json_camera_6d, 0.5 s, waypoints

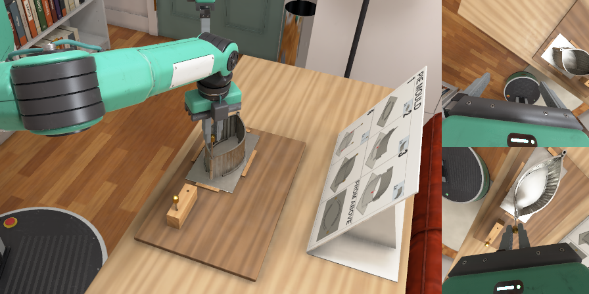R -20 -26 1021, -4 73 68, 91 -25 32, 13. L -43 -315 1203, -3 73 68, 6 68 -73, 110. Camera 1637, 3 -73 -68
{"right": {"position": [-0.020, -0.026, 1.021], "rotation": [-0.403, -0.637, 0.657, 0.915, -0.252, 0.316], "gripper": 0.013}, "left": {"position": [-0.043, -0.315, 1.203], "rotation": [0.998, -0.019, 0.061, 0.057, 0.680, -0.731], "gripper": 0.110}}

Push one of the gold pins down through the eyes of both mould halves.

{"right": {"position": [-0.020, -0.016, 1.029], "rotation": [-0.403, -0.637, 0.658, 0.915, -0.252, 0.316], "gripper": 0.000}, "left": {"position": [-0.043, -0.315, 1.203], "rotation": [0.998, -0.019, 0.061, 0.057, 0.681, -0.730], "gripper": 0.110}}
